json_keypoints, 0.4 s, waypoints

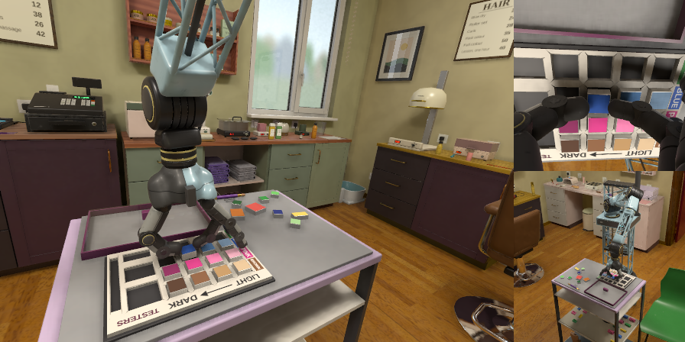R 697 318 35, -2 -7 -100, -15 -99 8, 20, tips 0 -24 158, 30 104 172, 0 20 160, -30 104 172. Base. Camera 301 490 329, 73 -62 -28, -62 -78 8
{"arm": {"points": [699.2, 326.7, 154.9, 699.6, 337.7, 33.8, 693.8, 298.0, 36.8], "thumb": [0.0, -23.6, 157.8], "index": [30.3, 103.7, 172.1], "middle": [0.0, 20.0, 160.2], "ring": [-30.3, 103.6, 171.9]}, "base": [0.0, 0.0, 0.000]}

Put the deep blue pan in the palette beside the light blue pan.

{"arm": {"points": [699.5, 326.6, 149.4, 699.7, 335.8, 28.3, 694.4, 299.9, 31.1], "thumb": [0.0, -21.8, 156.8], "index": [30.3, 111.8, 166.7], "middle": [0.0, 18.0, 160.2], "ring": [-30.3, 112.7, 166.6]}, "base": [0.1, 0.0, 0.000]}
